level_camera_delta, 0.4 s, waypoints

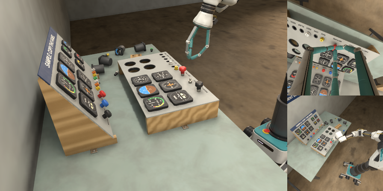R 184 419 985, -32 95 -5, 13 -1 -99, 4, tips 0 -10 198, 6 4 198, -6 4 198. Base. Camera 1392, -4 53 85, 100 8 0

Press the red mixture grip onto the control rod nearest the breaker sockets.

R463527488508482465496t500506499i493496498m508496498 B500500500
